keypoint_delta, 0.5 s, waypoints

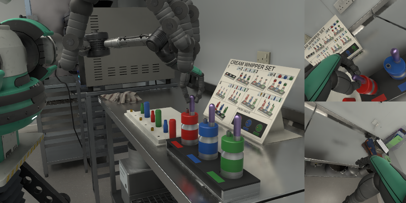R -28 28 287, -1 100 0, 99 1 -13, 96, tips 15 -12 123, 21 106 124, 4 106 125, -13 107 122, -28 104 102. L 122 229 920, 0 100 0, -94 0 -34, 12, tips 14 -34 125, 24 -59 125, 6 -63 125, -10 -43 56, -22 -42 51. Base. Camera 426, -1 25 97, 100 3 0

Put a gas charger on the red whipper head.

R500500500 L496457511479500493522500508t501513500i500487500m500489500r500501504l500501503 B500500500
